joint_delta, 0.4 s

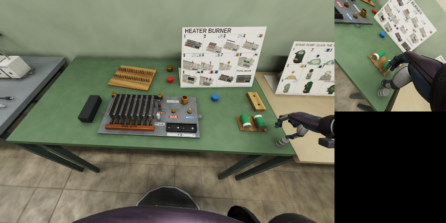R joints 112 105 -117 114 87 -50 -7, 376 -412 109, 1 1 -100, 96 27 1, 33, tips 13 16 104, 20 62 106, 5 62 105, -9 34 56, -18 33 50. Torso joints 645. Base. Camera 123 1 537, 59 4 -80, 6 -100 0

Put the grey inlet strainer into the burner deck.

R498506469390580524345501t500500500i500501499m500500500r500501500l500500500 T501 B500500500
